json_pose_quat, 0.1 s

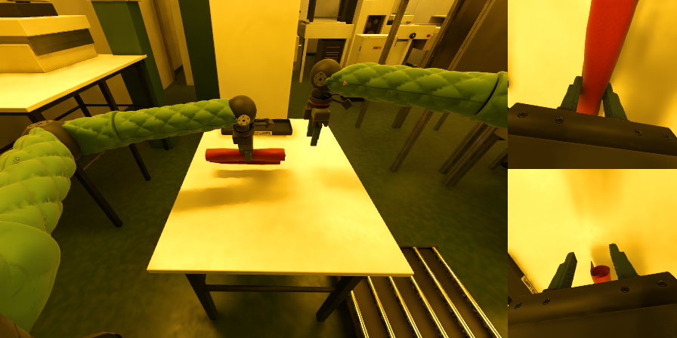R 786 -68 167, 0 0 -100, -98 -19 0, 54. L 741 156 96, 30 -2 -95, -94 -19 -29, 33. Base. Camera 147 18 534, 75 15 -64, 19 -98 0
{"right": {"position": [0.786, -0.068, 0.167], "rotation": [0.000, 0.771, -0.637, -0.001], "gripper": 0.054}, "left": {"position": [0.741, 0.156, 0.096], "rotation": [0.090, -0.761, 0.631, -0.123], "gripper": 0.033}, "base": [0.000, 0.000, 0.000]}

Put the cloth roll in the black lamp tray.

{"right": {"position": [0.786, -0.068, 0.166]}, "left": {"position": [0.774, 0.158, 0.096], "gripper": 0.023}}
